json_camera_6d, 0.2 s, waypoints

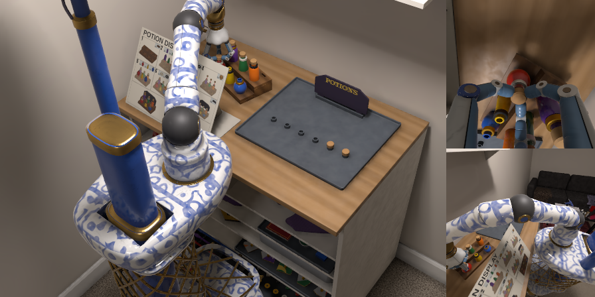R -14 -351 2218, 7 69 72, 85 -43 32, 19, tips 0 -19 131, 13 8 131, -15 9 132. Base. Camera 1409, -7 -70 -71
{"arm": {"position": [-0.014, -0.351, 2.218], "rotation": [-0.529, -0.585, 0.615, 0.845, -0.425, 0.323], "gripper": 0.019, "thumb": [0.000, -0.019, 0.131], "index": [0.013, 0.008, 0.131], "middle": [-0.015, 0.009, 0.132]}, "base": [0.000, 0.000, 0.000]}

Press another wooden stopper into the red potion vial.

{"arm": {"position": [-0.014, -0.344, 2.225], "rotation": [-0.533, -0.583, 0.613, 0.843, -0.427, 0.326], "gripper": 0.004, "thumb": [0.000, -0.008, 0.124], "index": [-0.004, 0.000, 0.118], "middle": [0.004, -0.001, 0.117]}, "base": [0.000, 0.000, 0.000]}
